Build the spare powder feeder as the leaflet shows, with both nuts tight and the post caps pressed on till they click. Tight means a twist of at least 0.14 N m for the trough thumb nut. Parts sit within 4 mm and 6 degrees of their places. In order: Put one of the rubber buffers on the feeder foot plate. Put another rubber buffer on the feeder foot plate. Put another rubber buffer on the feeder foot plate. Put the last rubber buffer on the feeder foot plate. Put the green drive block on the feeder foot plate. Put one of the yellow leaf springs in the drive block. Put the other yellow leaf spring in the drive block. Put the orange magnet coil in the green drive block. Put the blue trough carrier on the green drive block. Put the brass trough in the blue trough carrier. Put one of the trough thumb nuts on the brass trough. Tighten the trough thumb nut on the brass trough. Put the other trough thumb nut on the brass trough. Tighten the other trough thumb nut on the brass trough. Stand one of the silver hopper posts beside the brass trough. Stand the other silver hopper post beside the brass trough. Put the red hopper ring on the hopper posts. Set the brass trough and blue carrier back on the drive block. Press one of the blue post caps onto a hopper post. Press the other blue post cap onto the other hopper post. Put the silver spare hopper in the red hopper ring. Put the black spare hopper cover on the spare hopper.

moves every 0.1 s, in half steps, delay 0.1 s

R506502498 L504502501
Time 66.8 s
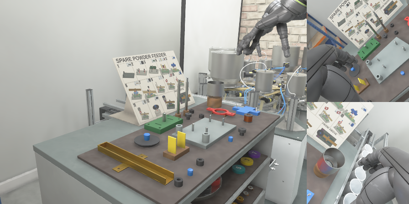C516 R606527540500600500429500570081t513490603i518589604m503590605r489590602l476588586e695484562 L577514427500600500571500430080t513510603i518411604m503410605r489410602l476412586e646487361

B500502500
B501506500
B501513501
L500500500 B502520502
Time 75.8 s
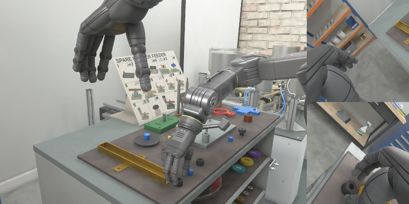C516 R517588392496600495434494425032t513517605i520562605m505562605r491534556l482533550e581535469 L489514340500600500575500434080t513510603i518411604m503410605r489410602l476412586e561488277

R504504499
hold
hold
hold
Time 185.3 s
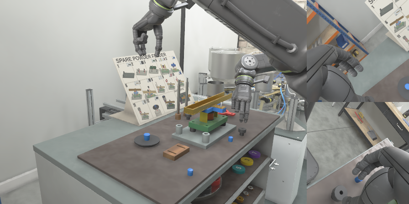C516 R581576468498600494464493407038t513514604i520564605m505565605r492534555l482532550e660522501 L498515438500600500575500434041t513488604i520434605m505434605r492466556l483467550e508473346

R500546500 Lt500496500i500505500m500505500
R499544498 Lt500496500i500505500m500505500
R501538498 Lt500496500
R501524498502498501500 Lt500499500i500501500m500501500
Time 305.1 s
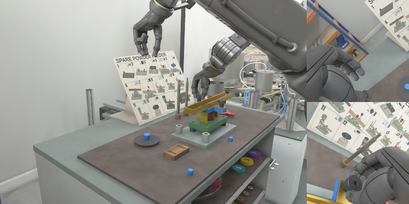C516 R544559483499600503468496595018t512524604i521556605m505554605r491535548l482535543e613481488 L498515438500600500575500434024t513479605i520442605m505442605r492466556l482467550e509473346

R499494498506578500500
hold
R502496501
hold
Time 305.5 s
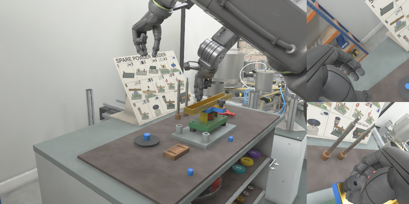C516 R543559483500600506501494600018t512524604i521555605m505554605r491535547l482535543e603474478 L498515438500600500575500434024t513479605i520442605m505442605r492466556l482467550e509473346

hold
hold
hold
R500498500
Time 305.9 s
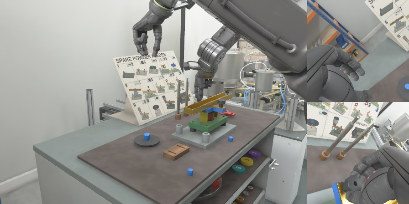C516 R543559483500600506501494600018t512524604i521555605m505554605r491535547l482535543e603474478 L498515438500600500575500434024t513479605i520442605m505442605r492466556l482467550e509473346

R501498502t506527489i497484494m499488495r500501499
hold
hold
R500496500500502500500t506526490
Rt503513496i499492498m500494498
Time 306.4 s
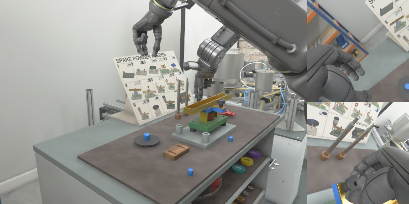C516 R543559484500600506501494600018t513524604i520555605m504554605r491536547l482535542e603475478 L498515438500600500575500434024t513479605i520442605m505442605r492466556l482467550e509473346

R502494499t499500500i501500500m500501500
R502492499t500499500i500501500
R502490499500492500500t500499500i500502500m500502500e505490494
R502490501500452500500i500503500m500502500e533478505
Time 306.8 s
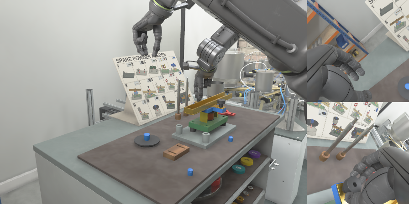C516 R543558484500600506502494600022t512521604i521557606m504555605r491536547l482535542e603474478 L498515438500600500575500434024t513479605i520442605m505442605r492466556l482467550e509473346

R504490501500406500500t500498500i500504500m500503500e576496547
R508494498498372501500t501496500m500505500r500500501l500500502e623548600
R508496498498356501500i499502500m501504500r500498505l500499503e651598627
R509498502499350502500t500498500r500499504l500498505e656618613
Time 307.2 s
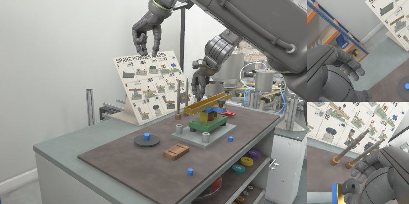C516 R543557483499600505454495588029t513518604i521561606m504559605r491536547l482535543e618478489 L497515437500600500575500434024t513479605i520442605m505442605r492466556l482467550e509473346

R508498506501352504500r500498504l500499503e639598578
R506498507501362504500r500498503
R503496503499376504500t500501500r500499503l501500501
R500496500499386504500e539548518
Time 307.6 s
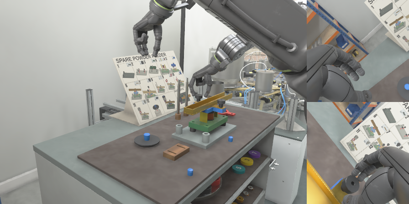C516 R544557484497600502404496528032t512517604i520562606m505561605r492533553l481533547e637490499 L498515438500600500575500434024t513479605i520442605m505442605r492466556l482467550e509473346

R498496501497388505500l500500501e521580523
R499496502497386505500r500500501l500500501
R499498504497378503500l500500501
R501498502497366503500r500501501l500500501
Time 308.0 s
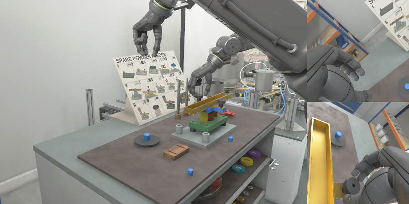C516 R544557484496600500406496466031t513518604i520561606m505561605r492533554l482533548e639502502 L498515438500600500575500434024t513479605i520442605m505442605r492466556l482467550e509473346

R499500496494356502500l500500501e403562495
R498504494494350502500e374538481
R498504492494376502500e384508473
R498500494496422501500l501500501
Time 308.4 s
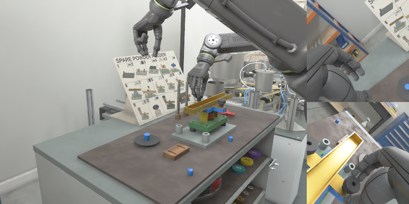C516 R544558485498600497449496414031t513518604i520561606m505561605r492534555l482533549e628509502 L498515438500600500575500434024t513479605i520442605m505442605r492466556l482467550e509473346

hold
R503498497
hold
hold
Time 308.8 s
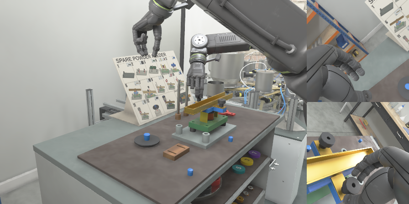C516 R543558484499600494481494402031t513518604i520561606m505561605r492534555l482533550e618509499 L498515438500600500575500434024t513479605i520442605m505442605r492466556l482467550e509473346

hold
hold
R501500498
R503500497
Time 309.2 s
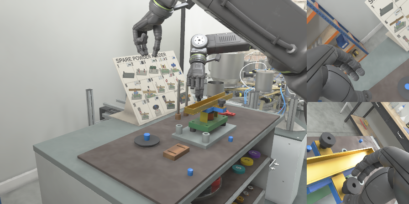C516 R543558484499600494481494402031t513518604i520561606m505561605r492534555l482533550e618509499 L498515438500600500575500434024t513479605i520442605m505442605r492466556l482467550e509473346

hold
hold
hold
R502502499t500503500i500496500m500496500
R502504501t500505500i500494500m500495500
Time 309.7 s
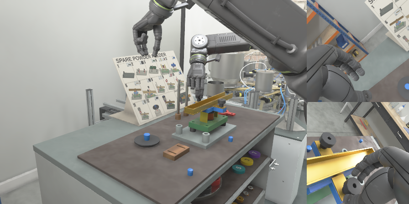C516 R543558484499600494481494402031t513518604i520561606m505561605r492534555l482533550e618509499 L498515438500600500575500434024t513479605i520442605m505442605r492466556l482467550e509473346

Ri500494500m500495500
R502502501500508500500t500504500i500494500m500495500
R502500499500546500500t500505499i500497499m500497499
R504500499500592500500t501517495i499492497m500493497r500500498l500500498e583482520
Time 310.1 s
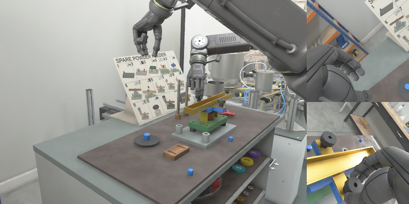C516 R543559485499600494475494403022t512521605i520555606m505556606r492534555l482533550e620509500 L498515438500600500575500434024t513479605i520442605m505442605r492466556l482467550e509473346

R506500498500628500500t503527490i498488496m499488495
R506498498501642502500t504529488i498487495m499487494r500500497e603444510
R505498496499632502500i498486495m499485493l501500498
R502498493499616504500t505527489r500500498
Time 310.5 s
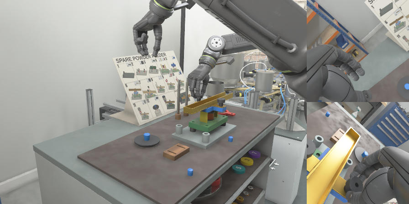C516 R544559485497600498422496437019t512524604i520554605m505556605r492534553l482533548e632505502 L498515438500600500575500434024t513479605i520442605m505442605r492466556l482467550e509473346

R502498493499602504500r500500498l501500498
R504498493499596502500r500500498l500500498e499420475
R504498493499594502500e497464488
R502498493499594502500i497486495r500500498l500500498e490504501
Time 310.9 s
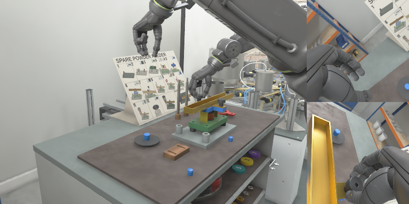C516 R544559484496600500400496497018t512524604i520554605m504556605r492534550l482533545e638489499 L498515438500600500575500434024t513479605i520442605m505442605r492466556l482467550e509473346

R501498496501606504500
R499498498503624503500
R499498496503640503500r500501498l500501499e400482477
R496500495502648501500e367450449
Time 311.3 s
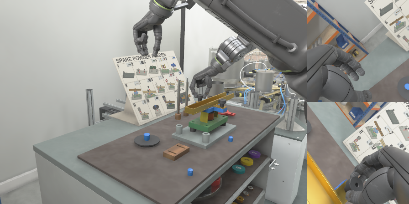C516 R544559484496600502419496558019t512524604i519554605m504556605r492534549l482534544e631491498 L498515438500600500575500434024t513479605i520442605m505442605r492466556l482467550e509473346

R498500494502650501500e345414410
R498500494504650499500e338398372
R501498496506622498500e369416378
R501496498506578498500
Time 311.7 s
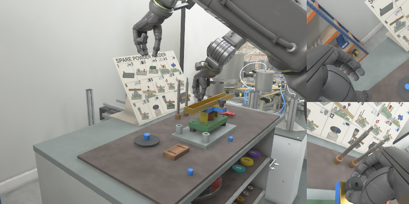C516 R543559484499600504485496599018t513524604i519555605m504556605r492535548l482534543e607476483 L498515438500600500575500434024t513479605i520442605m505442605r492466556l482467550e509473346

Ri498485495m501485494r499501499l500501499
hold
Rt503523491i499487496m500487495
Rt502519494i499489497m499489496r500501500
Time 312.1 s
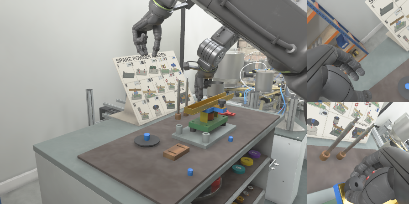C516 R544559484501600506501494600019t513524604i520555605m505556605r491536547l482535543e603474478 L498515438500600500575500434024t513479605i520442605m505442605r492466556l482467550e509473346

hold
R501500498t502518494
Rt501509498i499495499m500495499
R504498499t500501500i500501500m500501500r500499500
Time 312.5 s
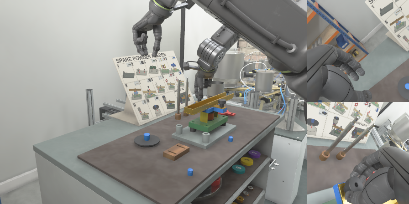C516 R543559484501600506501494600020t513523604i520555606m505556606r491536547l482535542e603474478 L498515438500600500575500434024t513479605i520442605m505442605r492466556l482467550e509473346

R504496499t500499500i500501500m500501500
R504494499i500502500m500502500
R502492501501472502500t500498500i500502500m500502500
R504490501501426502500t500497500i500503500m500503500
R504490499498384501500t500496500i500504500m500504500r500499502l500499501e605520576
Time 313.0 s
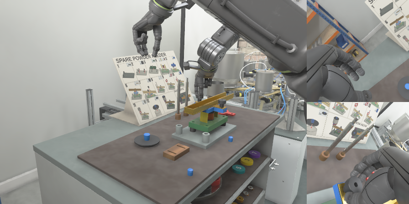C516 R543558484500600506494494600025t513521604i520558606m505559606r492535547l482535542e606473479 L497515438500600500575500434024t513479605i520442605m505442605r492466556l482467550e509473346

R508494498498360501500m500502500r500499505l500498504e641572611
R506496500498352501500l500499503e655610617
R507498504501350502500l501499505
R506498507501358504500r500500502
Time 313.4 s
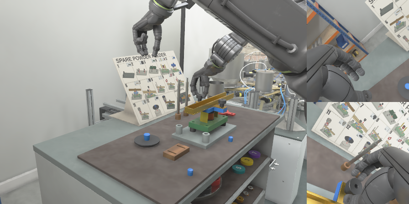C516 R544557483498600503427496568031t512518604i520561606m505562606r492534551l482534546e628485496 L498515438500600500575500434024t513479605i520442605m505442605r492466556l482467550e509473346

R505498503499370504500l501499503
R501496502499382504500r500500502e554540520
R497494503498388507500l500500501e530574525
R495496504498390507500r500500502l500500501e515608529
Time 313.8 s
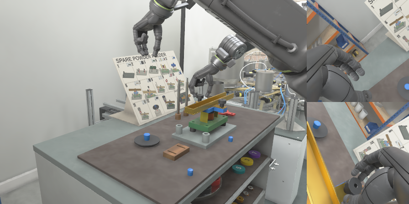C516 R544558483497600501400497502032t512517604i520562606m505562606r492534554l482533549e639492500 L498515438500600500575500434024t513479605i520442605m505442605r492466556l482467550e509473346

R497498505497386505500
R501498504497374503500
R500498500496362501500
R498500494496354501500e386548487
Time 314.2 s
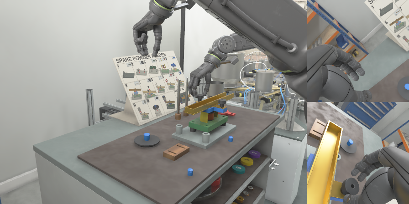C516 R544558485496600498419496441032t512517604i520562606m505562606r492534555l482533550e635508503 L498515438500600500575500434024t513479605i520442605m505442605r492466556l482467550e509473346

R498504492494360502500e372516475
R498504492496400501500e401494475
R498500494496444501500
R501498498
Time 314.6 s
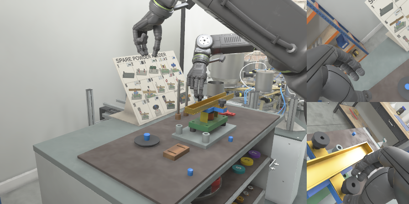C516 R543558484498600494476494403032t512517604i520562606m505562606r492534555l482533550e619509500 L497515438500600500575500434024t513479605i520442605m505442605r492466556l482467550e509473346

hold
hold
Ri499498499m501499499
R504502501t500505500i499494499m501494499
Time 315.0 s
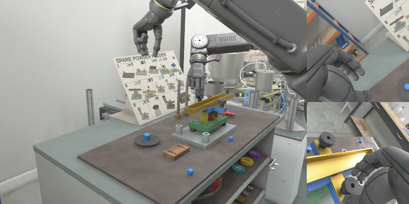C516 R543558484498600493481493402032t512517604i520561606m505562606r492534555l482533550e618509499 L498515438500600500575500434024t513479605i520442605m505442605r492466556l482467550e509473346

R507504504
R509504504i500496500
R507502502500508500500t500499500i500502500m500496500
R504502499502548499500t501505499i500498500m499498500
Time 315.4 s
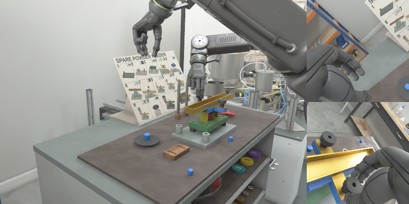C516 R544559485499600494481493402024t512521604i520557605m506557605r492534555l482533550e619510499 L498515438500600500575500434024t513479605i520442605m505442605r492466556l482467550e509473346

R504502499502594499500t502516495i499493498m499493497r500500498l500500498e585482519
R506502498502630499500t503526491i499487497m499488495
R505498496501642502500t504526490i498486496m500487495r500500498l501500498e605446509
R505498494499632502500t504525490i498485495m500487494r500500498l501501498
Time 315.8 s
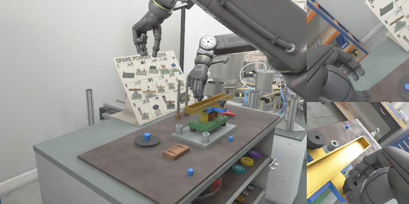C516 R544559485498600497445496417019t511524603i520557605m505555604r492534554l482533549e629507502 L498515438500600500575500434024t513479605i520442605m505442605r492466556l482467550e509473346

R502498493497618505500t505525490r500500498e544416485
R502498493497604505500r500500498l500500498e519410478
R502498491499598502500t506525490m499487495r500500498l500500498e503436482
R502498491499596502500e496482495
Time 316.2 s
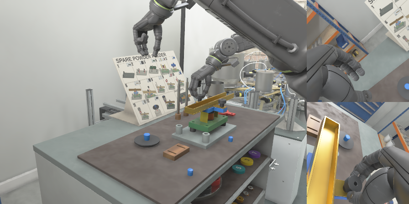C516 R544559485495600499404495473018t510525603i520556605m506554604r492534551l483533547e639495500 L498515438500600500575500434024t513479605i520442605m505442605r492466556l482467550e509473346

R500498492499598502500t507526490r500500498l500500498e484512503
R498498494501612504500
R498498494503628503500
R496498493503642503500t508525490r500501498l500501499e388474472
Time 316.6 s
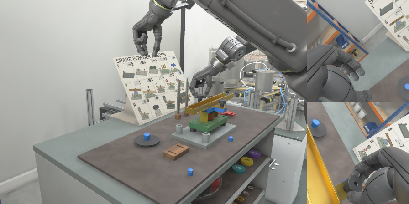C516 R544559484496600501406496535018t510525604i520556605m505555605r492534549l482533544e635493500 L498515438500600500575500434024t513479605i520442605m505442605r492466556l482467550e509473346

R495498491502650501500e355432438
R494500493502652501500e337396398
R496498495504650499500e336388365
R498496499506614500500e376418382
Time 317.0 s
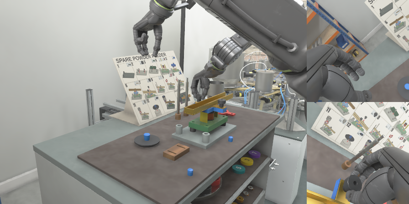C516 R544560483498600503462497592018t512525604i520556605m505554605r492535548l482534543e611480487 L498515438500600500575500434024t513479605i520442605m505442605r492466556l482467550e509473346

R499494498506568500500i498485495r499501499l500501499
R500496500504530501500
Rt505524490m500489495
Rt504522492i498487496m500490496r500501500
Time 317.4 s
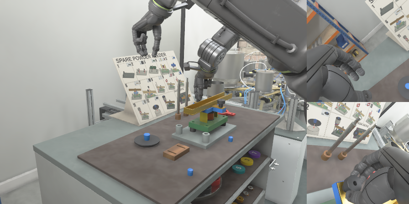C516 R543559483500600506500494600018t512524604i520556605m505554605r491535547l482535543e603475478 L497515438500600500575500434024t513479605i520442605m505442605r492466556l482467550e509473346

Rt504518494i498489497m500492497
Rt504519493m499491496
Rt502512497i499493498m500495498
R502496499t500502500i500499500m500499500
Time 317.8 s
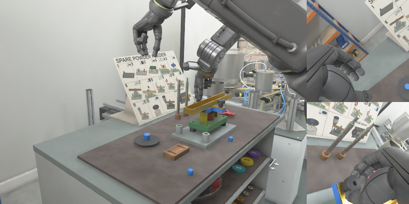C516 R543559483500600506502494600019t512524604i520556605m505554605r491536547l482535542e602474478 L498515438500600500575500434024t513479605i520442605m505442605r492466556l482467550e509473346

Rt500499500i500501500m500501500
R502494499t500499500i500502500m500501500
R502492501500482500500t501499500i500502500m500502500
R504490501500440500500t501499500i500503500m500503500e548486521
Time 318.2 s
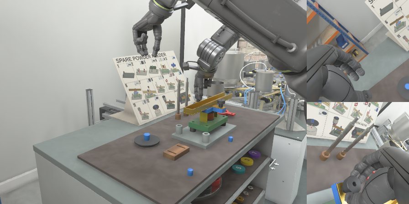C516 R543559483500600506502494600023t512521604i520558605m505555605r491536547l482535542e602474478 L498515438500600500575500434024t513479605i520442605m505442605r492466556l482467550e509473346

R506490500500394500500t501497500i500503500m500504500e593508562
R508494498498364501500t500497499i500501499e632558603
R508496500498352501500i500499500r500499501l500500501e656598619
R507498504499350502500t500499500i499500500m500501500l500499503e655612603
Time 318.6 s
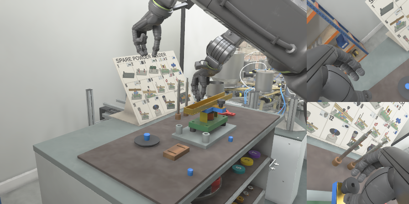C516 R543558483498600504448495585029t513518604i520560605m505560605r491536547l482535542e620479491 L498515438500600500575500434024t513479605i520442605m505442605r492466556l482467550e509473346

R506498507501354504500i500500501m500501500r500498503l500499502
R506498505501366504500r500498503
R503498503499380504500i500499500l500500501
R501496502499388504500r500500502e537558520
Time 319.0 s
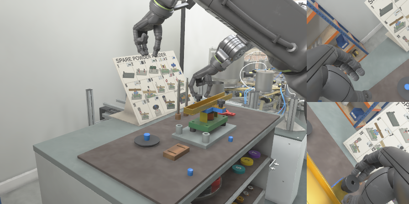C516 R544558484497600502403496522031t513517604i520562606m505561605r492534550l481534545e637490499 L498515438500600500575500434024t513479605i520442605m505442605r492466556l482467550e509473346

R497494503497390505500e520600527
R499496502497388505500l501500501
R501498504497378503500r500500501
R502500501496366501500r500500502l500500501
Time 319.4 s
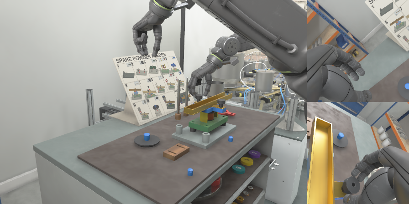C516 R544558484496600499408496462031t513518604i520561605m505561605r492534552l482534546e638504502 L498515438500600500575500434024t513479605i520442605m505442605r492466556l482467550e509473346

R499500496494354502500l500500501e393558491
R498504494494352502500e370524477
R498502492494386502500e388500474
R498500494496432501500r500500501l500500501e429490479
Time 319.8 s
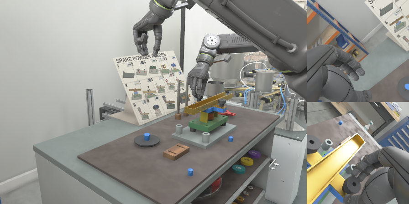C516 R544558485498600496462495408031t513518604i520561605m505561605r492534553l482534547e622510500 L498515438500600500575500434024t513479605i520442605m505442605r492466556l482467550e509473346

hold
Rr500500502l500500501
Rl500500501
Ri500501500
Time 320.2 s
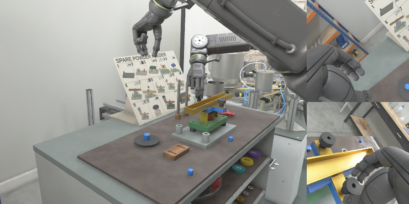C516 R543558484499600494481494402031t513518604i520561605m505561605r492534555l481534548e618509499 L498515438500600500575500434024t513479605i520442605m505442605r492466556l482467550e509473346

R502502499t500504500i500496500m500495500l501499502
R502504501i500495500
R504506501t500504500i500495500m500495500
Rt500504500i500495500m500495500
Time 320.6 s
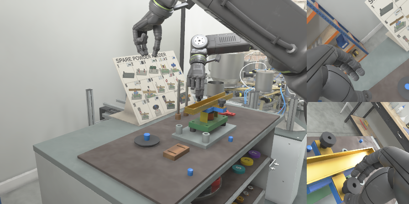C516 R543559485499600494481494402024t513520604i520557605m505557605r492534556l482533550e618510499 L498515438500600500575500434024t513479605i520442605m505442605r492466556l482467550e509473346

R504502501500518500500i500498499m500498499
R504502499500562500500t502514496i499494498m500493497r500500498l500500499
R504502499502606499500t503525491i498489496m499489495l500500498e594478521
R506500498500636500500t504528489i498487496m499487494r500500497
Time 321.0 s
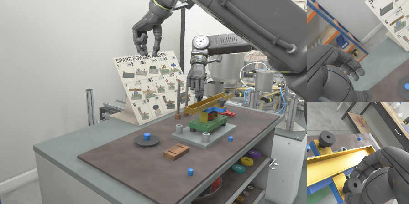C516 R543559485498600495464495407020t512522604i520555605m505555605r492534555l482533549e625509501 L497515438500600500575500434024t513479605i520442605m505442605r492466556l482467550e509473346

R507498496501640502500t504528489i498485495m499486494l501500498e600440506
R505498494499628504500t504527489r500500498l501500498e569426494
R504498493499612504500r500500498
R504500493497602503500t505526489r500500498l500500498e512414478
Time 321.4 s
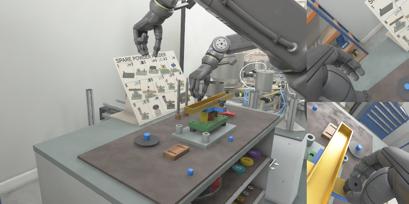C516 R544559485496600499410496456019t511524604i520555605m504555605r492534552l483533547e638498501 L498515438500600500575500434024t513479605i520442605m505442605r492466556l482467550e509473346

R504500493499598502500e502448485
R504500493499596502500r500500498l500500498e495494497
R502500493501600502500
R501500496501616502500
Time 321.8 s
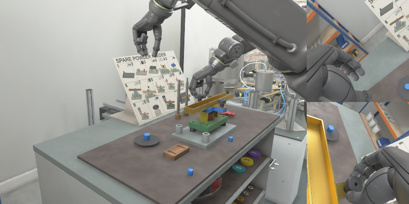C516 R544559484496600500400496503018t511524604i520555605m504555605r492534550l482533545e639491499 L498515438500600500575500434024t513479605i520442605m505442605r492466556l482467550e509473346

R498500494501634504500t506526490r500501498l500501499
R496500493503646503500e379464464
R496500493502650501500e350422427
R498500494504652499500e333392386
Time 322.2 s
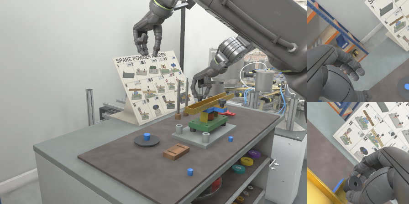C516 R544559484497600503432496573018t512524604i520555605m504555605r492534548l482534544e623488496 L498515438500600500575500434024t513479605i520442605m505442605r492466556l482467550e509473346

R499500496506642498500e344396366
R501498498506602500500e390430393
hold
R504498499
